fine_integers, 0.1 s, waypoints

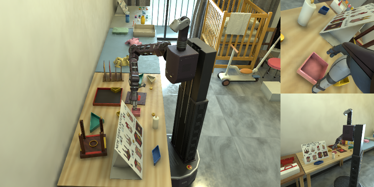R 327 -108 77, 0 0 -100, 41 91 -1, 81, tips 12 -9 104, 20 87 105, 5 87 105, -8 34 55, -18 33 50. Base. Camera 820 1214 1226, -30 -75 -59, -93 36 2
32701,-10831,7711,-6527,-30694,78,8060,1237,-872,10379,1960,8739,10467,533,8686,10528,-797,3379,5505,-1754,3269,4980,0,0,0

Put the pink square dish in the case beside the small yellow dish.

32706,-9640,7184,-6751,-30680,-94,8060,1227,-887,10403,1956,8743,10464,527,8657,10522,-800,3385,5493,-1734,3262,4976,14,31,3
